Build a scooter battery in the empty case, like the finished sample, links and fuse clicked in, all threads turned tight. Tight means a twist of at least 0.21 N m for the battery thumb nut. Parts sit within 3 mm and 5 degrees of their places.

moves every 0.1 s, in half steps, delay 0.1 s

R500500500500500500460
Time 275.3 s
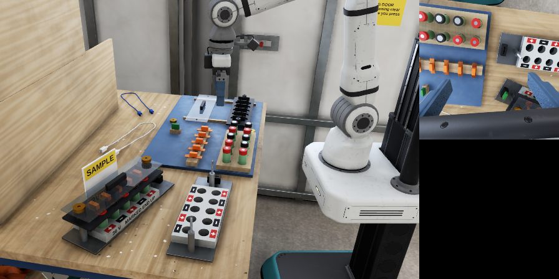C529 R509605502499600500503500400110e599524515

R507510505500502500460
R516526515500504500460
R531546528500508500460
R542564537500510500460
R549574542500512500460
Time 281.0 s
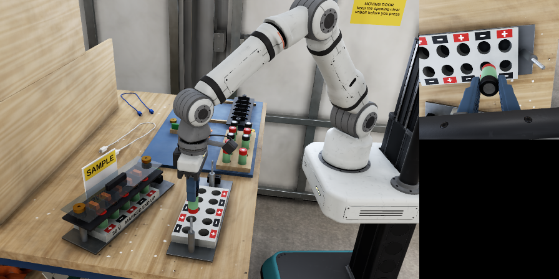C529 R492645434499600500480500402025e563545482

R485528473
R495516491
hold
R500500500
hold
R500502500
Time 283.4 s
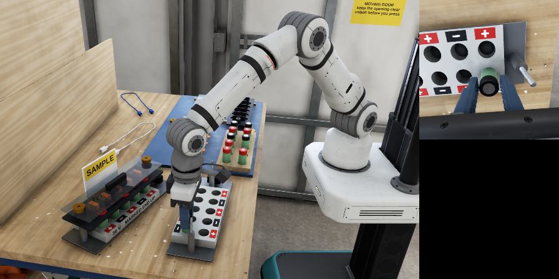C529 R489658428499600500480499402031e556554475

R503450506500500500511
R509426524
R514420547
R524440576
R530466595
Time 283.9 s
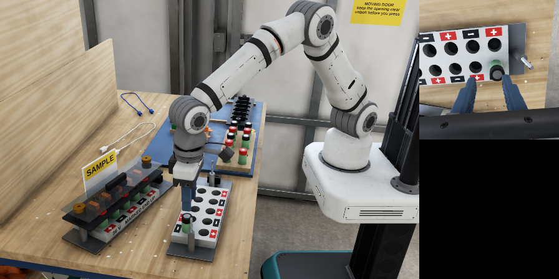C529 R491645433499600499480499402041e562547481

R534486602
R534494605500498500500
R536498606
R536496606
R534496605501500499500
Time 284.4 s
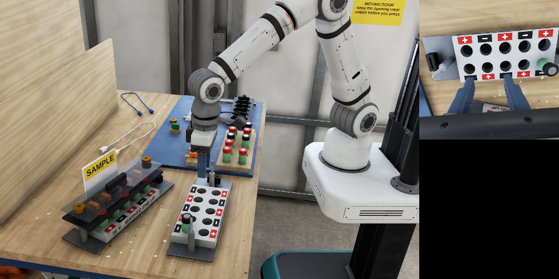C529 R500640460499600499481499402042e573535496

R533498606
R534498607
R536496606
R534498605501498499500
R533502603
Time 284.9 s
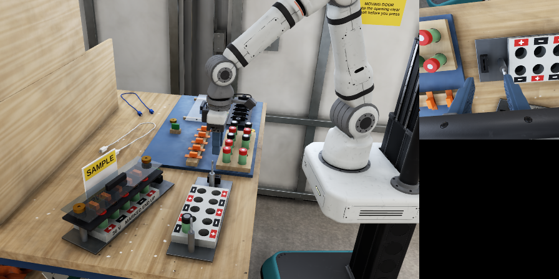C529 R509639488499600499481499402042e585528509

R529512596
R527524582
R516532553
R506530524
R501520507
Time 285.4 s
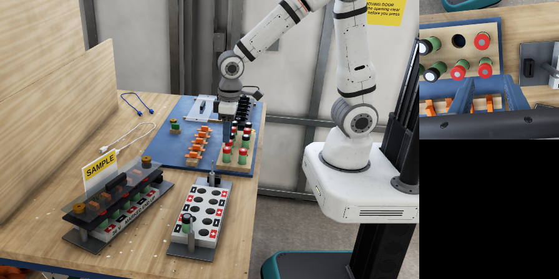C529 R517643511499600499482499402042e590526516

hold
R500500500501500501500
hold
hold
R500514500
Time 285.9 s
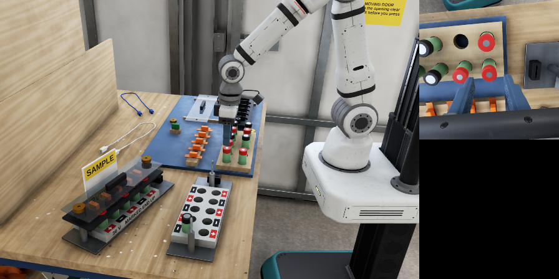C529 R517646512499600500482500402042e588527516

R500530500
R500540500
R500540500
R500534500
R500526500
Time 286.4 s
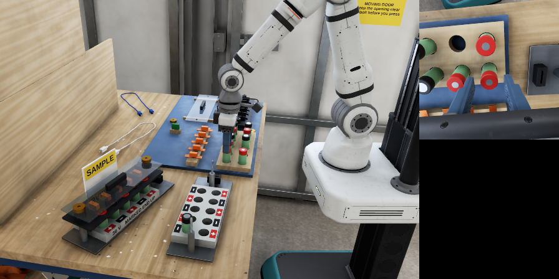C529 R517654512499600500482500402042e583528515

hold
R500504500
R500500500
R500500500500500500460
R500498500500500500460
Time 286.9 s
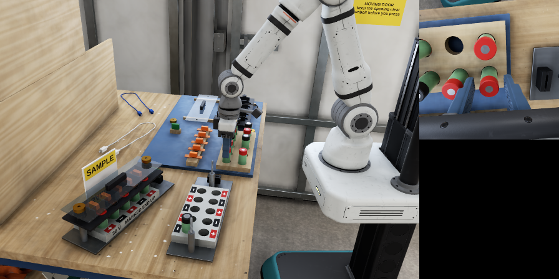C529 R517657512499600500482500402042e580529515

R500498500500500500461
R500500500
hold
hold
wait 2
R500476500
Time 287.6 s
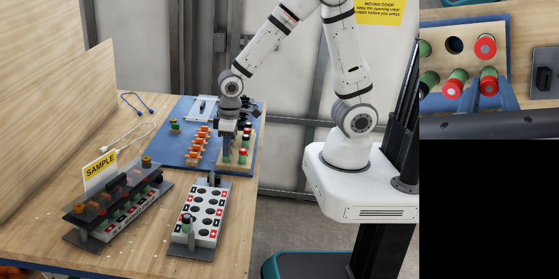C529 R517657512499600500482500402025e580529515

R500450500
R500426500
R500414497
R496408487
R495414472
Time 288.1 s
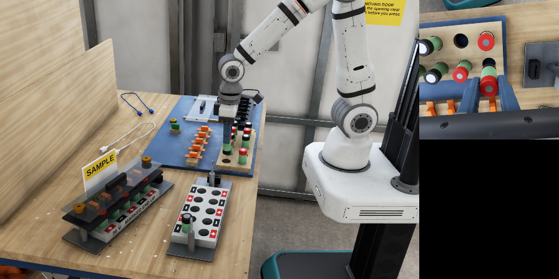C529 R516643512499600500482500402025e590526516

R490436442
R483460414
R480484399
R479500394
R479508392
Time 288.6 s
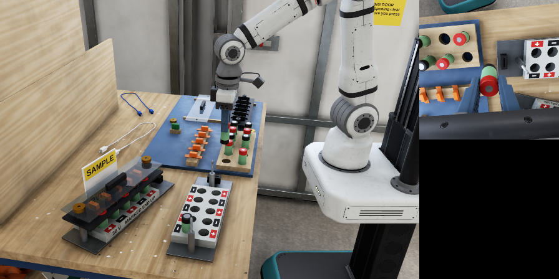C529 R513628494499600501482500402025e594525512

R477508390497502500500
R479508389
R477508390
R477508390
R477508390
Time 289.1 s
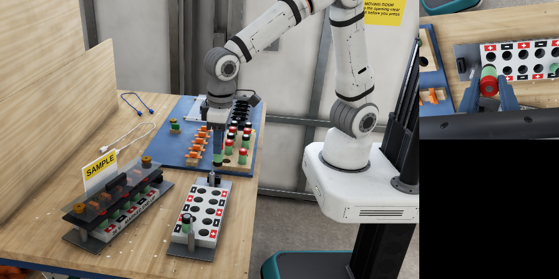C529 R508630465499600500481500402025e583530502

R479508389
R479512392500502500500
R480526396
R481542406
R486564432
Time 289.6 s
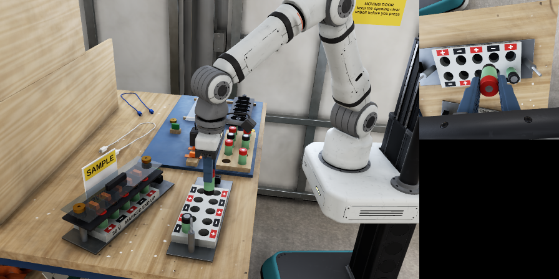C529 R502633436500600500481500402025e572538486

R492576461
R496566484
R499544496
R500522500
hold
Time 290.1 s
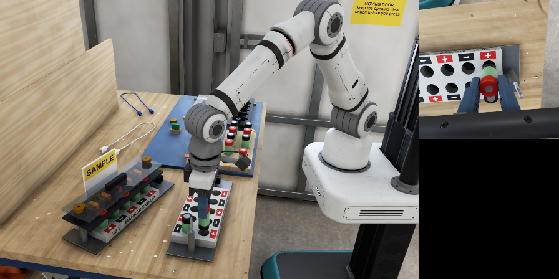C529 R500649425500600500481500402025e565547477

hold
hold
R501508501
R501518501
R500524500
R500524500
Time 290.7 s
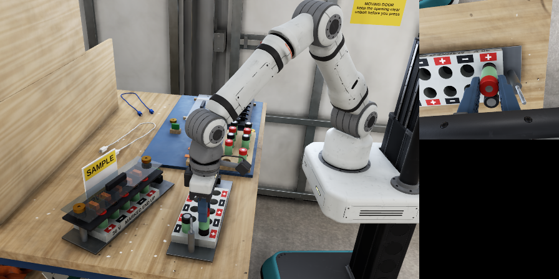C529 R500652426500600500481500402025e564547476

R500524500
R500524500
R500516500
hold
hold
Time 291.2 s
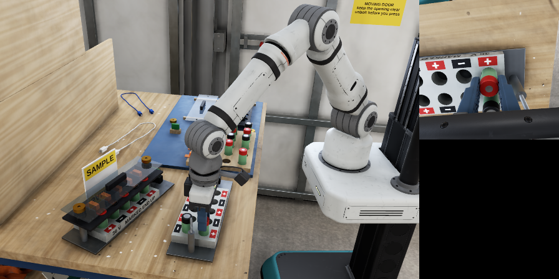C529 R500658426500600500481500402025e562550475

R500502500500500500510
R500502500500500500506
hold
hold
hold
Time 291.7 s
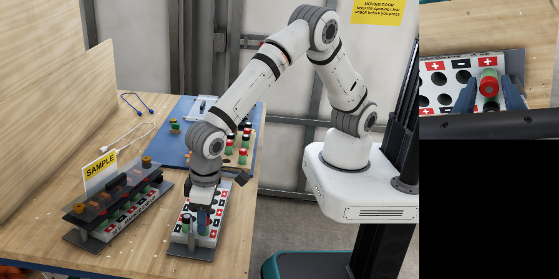C529 R500659426499600500481499402031e562550475

hold
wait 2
R503476503
R504452510500500500511
R510434532
R519432556
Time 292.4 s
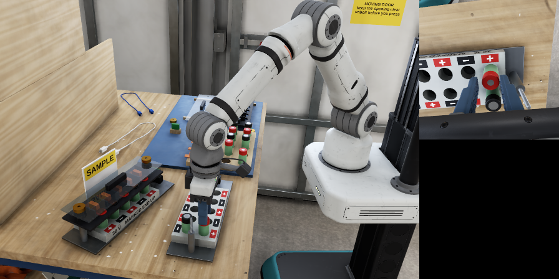C529 R500652427499600499481499402033e564547477

R530448579
R535472593
R534490599501498499500
R536496600
R537498602
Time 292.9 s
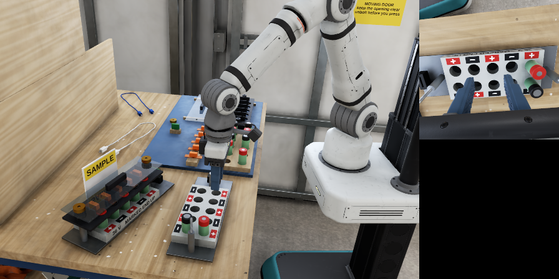C529 R508643450499600499481499402042e575535491

R537498602
R537498602
R536496600
R536496603
R536496603500498500500
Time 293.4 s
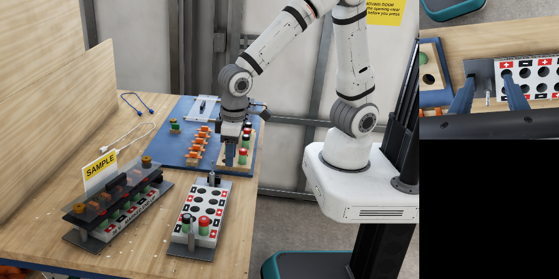C529 R518642477499600499481499402042e587528505

R536498600
R534500599
R532506593
R529512582
R519520556
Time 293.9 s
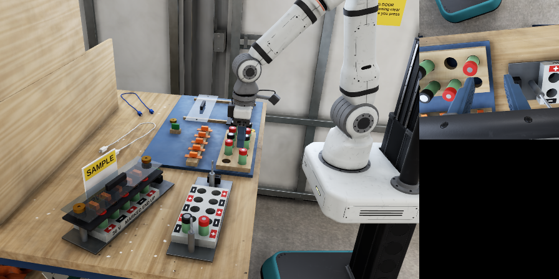C529 R527642504499600499482499402042e599524514

R509522530
R502516511
hold
hold
hold
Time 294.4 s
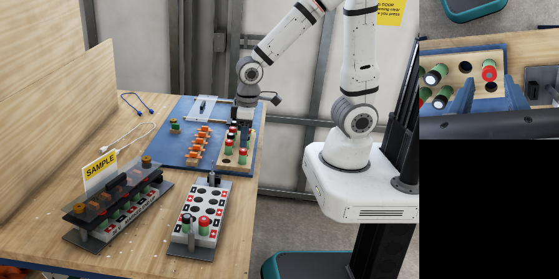C529 R530646510499600500482499402042e599524516

R499514501
R500530500
R500540500
R500540500
R500534500
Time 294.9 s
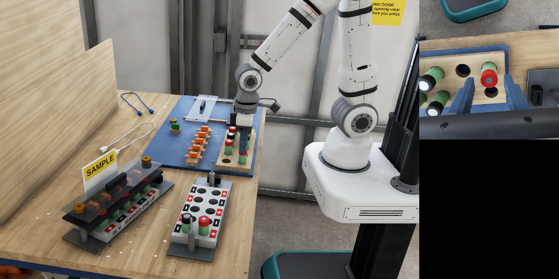C529 R529652510499600500482500402042e594525515

R500524500
R500514500
R500504500
hold
R500498500500500500460
R500500500500500500460
